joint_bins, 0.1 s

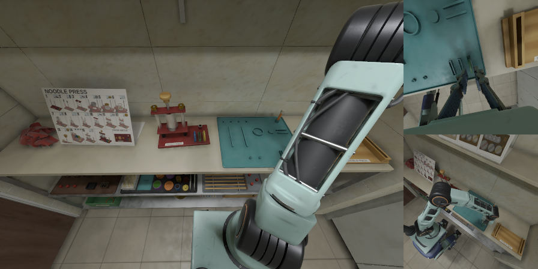R joints 25 29 -26 100 16 54 -60, 380 -349 96, 0 0 -100, 4 -100 0, 20. Torso joints 282. Base. Camera -2 136 616, 65 1 -76, 2 -100 0

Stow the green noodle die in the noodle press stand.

129 130 129 130 129 124 126 37 128 128 128 128
